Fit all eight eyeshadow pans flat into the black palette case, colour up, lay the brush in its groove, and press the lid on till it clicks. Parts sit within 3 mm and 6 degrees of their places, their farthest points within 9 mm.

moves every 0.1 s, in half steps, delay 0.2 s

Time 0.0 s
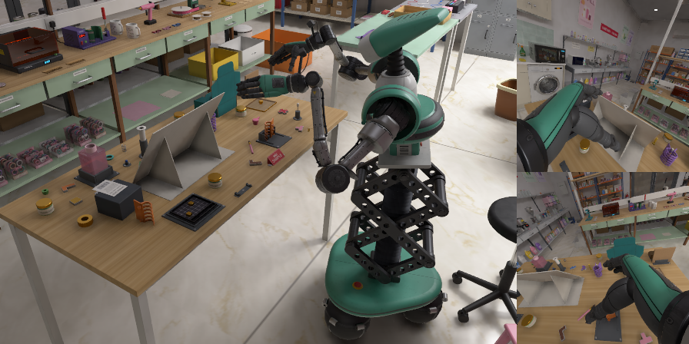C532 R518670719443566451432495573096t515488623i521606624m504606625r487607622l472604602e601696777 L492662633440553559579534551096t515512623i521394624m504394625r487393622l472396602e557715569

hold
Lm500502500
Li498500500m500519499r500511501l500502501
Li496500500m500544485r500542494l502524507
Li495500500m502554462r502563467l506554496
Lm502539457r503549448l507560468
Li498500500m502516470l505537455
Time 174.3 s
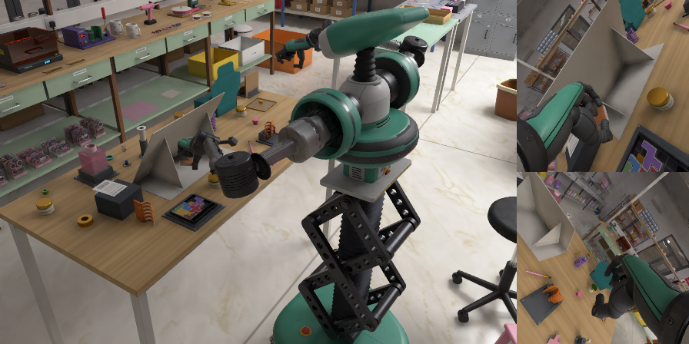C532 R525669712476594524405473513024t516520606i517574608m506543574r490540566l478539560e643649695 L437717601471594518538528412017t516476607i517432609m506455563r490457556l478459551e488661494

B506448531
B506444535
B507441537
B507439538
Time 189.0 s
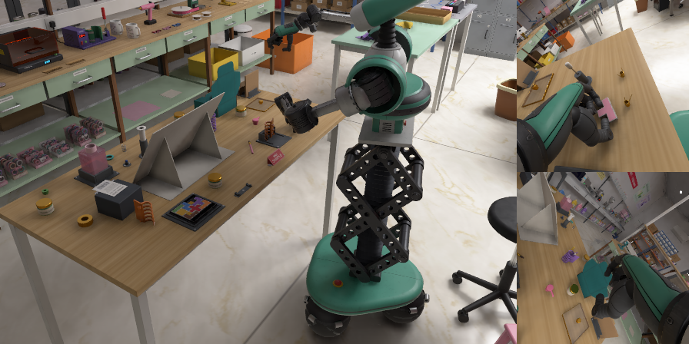C532 R515670763469594513406472479024t516520606i517574608m506543574r490540566l478539560e631649787 L539756737517598496477500403014t517474606i517432608m506457574r490460566l479461560e535691635

Li501505500
Lt500498500i500505500
Lt500497500i500505500
Lt500500499i500501499
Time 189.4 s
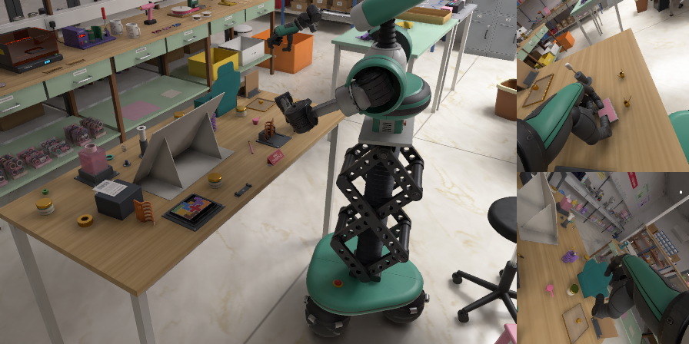C532 R515670763469594513406472479024t516520606i517574608m506543574r490540566l478539560e631649787 L539755737517599496477500403007t517469606i518439608m506457574r490460566l479461560e535691635

Lt501498498i501504497m500500498r500500498l500500499
Lt501495497i501506496m500500497r500500497l500500497
Lt501493497i501507496m500500497r500500497
Lt500493497i501508496m500500497r500500497l501500497
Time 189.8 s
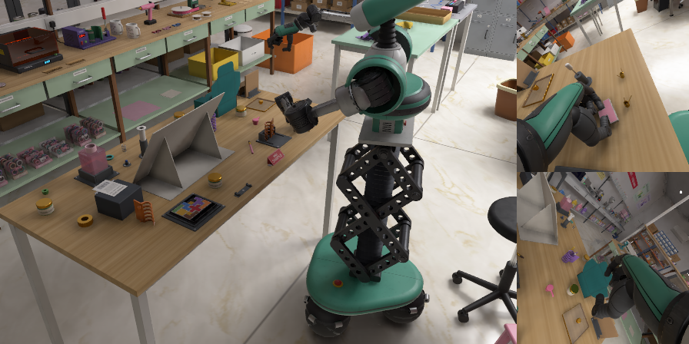C532 R515670763469594513406472479024t516520606i517574608m506543574r490540566l478539560e631649787 L539755737517599496477500403005t517469606i518441608m507457574r490460566l479461559e535691635

Li502509496m500500497r500500497
Lm500500497r500500497l501499498
Lm500500497r500500497l500500498
hold
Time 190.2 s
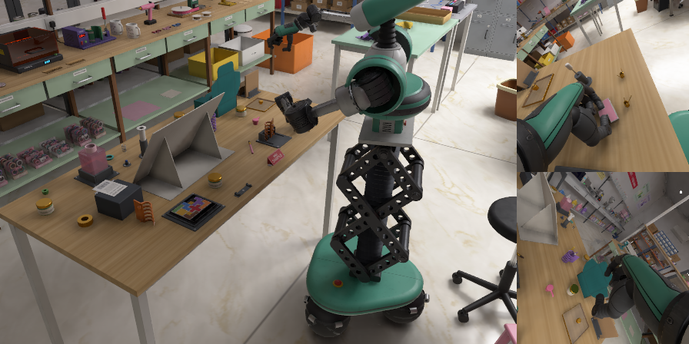C532 R515670763469594513406472479024t516520606i517574608m506543574r490540566l478539560e631649787 L539755737517599496477500403004t518468606i518441608m507457570r490460562l479461556e535691635

L500498500m500500497r500499497l500500498
L500488500
L499472497500498500500m500500497l500499498
L495448492500494500500m500499498r499499499
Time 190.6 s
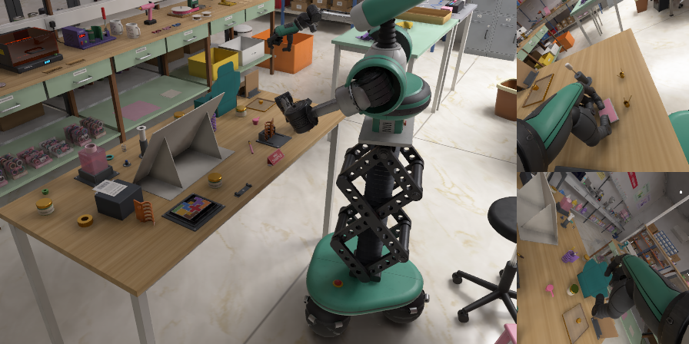C532 R515670763469594513406472479024t516520606i517574608m506543574r490540566l478539560e631649787 L539755737517599496477500403004t518468607i519441608m507456566r491460559l479460553e535691635

L488430481500490500500
L472418460500480500500
L458416438498468499500m500499499r500499499l500499499e455460415
L445416416498456499500
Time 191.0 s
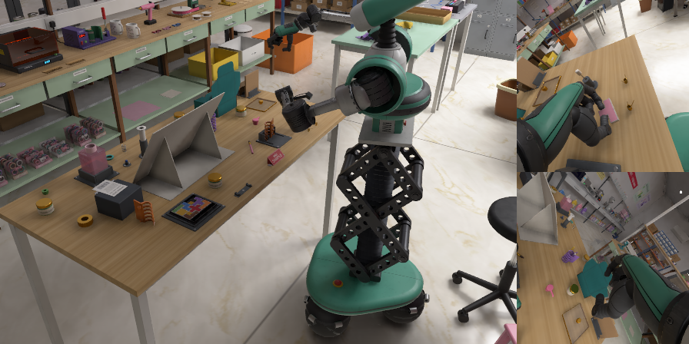C532 R515670763469594513406472479024t516520606i517574608m506543574r490540566l478539560e631649787 L538745736517599497481500402004t518468607i519441608m507456563r490458557l479459552e531687631

L437422402498450499500
L433438398498446499500
L431458397498444499500
L433480398498444499500
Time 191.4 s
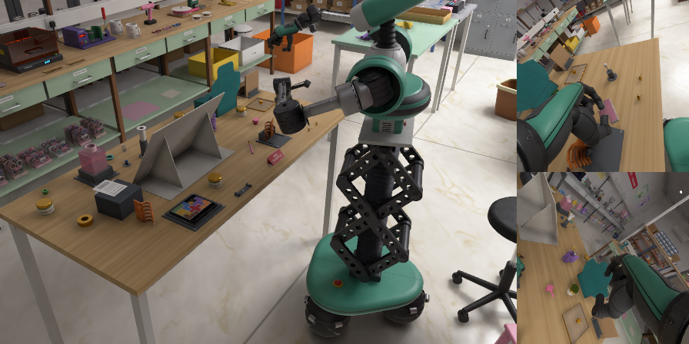C532 R515670763469594513406472479024t516520606i517574608m506543574r490540566l478539560e631650787 L527728720517599502511500401005t518468607i519441608m507455563r490458556l478458551e523679610

L433494398498446499500
L431502397498446499500e526488409
L431502397498446499500e528484417
L433502398498444499500e530486425
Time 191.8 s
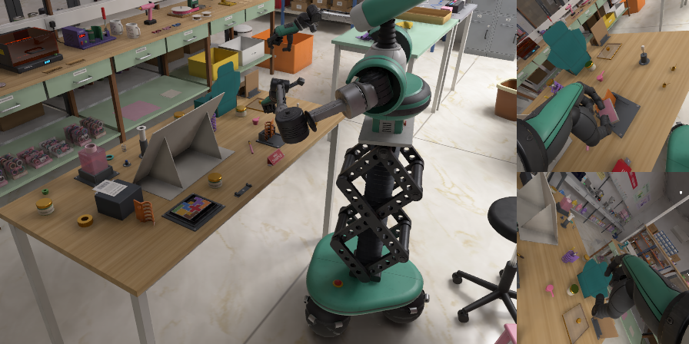C532 R515670763469594513406472479024t516520606i517574608m506543574r490540566l478539560e631650787 L513722698515599509549500413005t518468607i519441608m507455563r490458556l478458551e525676588

L433502398498444499500e532488433
L432500399499446502500e533486440
L435502399499446502500e531484448
L435502399498446499500
